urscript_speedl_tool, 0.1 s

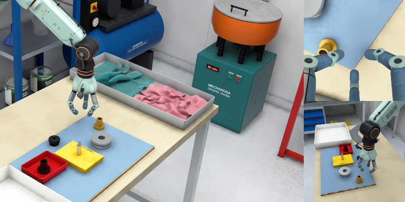R -147 999 1562, 0 100 -1, -83 0 55, 41, tips 0 -29 146, 25 15 147, -25 14 146. Camera 1078, 6 51 86, 99 -11 0

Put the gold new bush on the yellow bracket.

speedl(in_tool([-0.062, -0.104, 0.002, 0.00, 0.00, -0.04]), a=5)
rq_move(181)
set_thumb([0.000, 0.000, 0.000])
set_index([0.000, 0.000, 0.000])
set_middle([0.000, 0.000, 0.000])
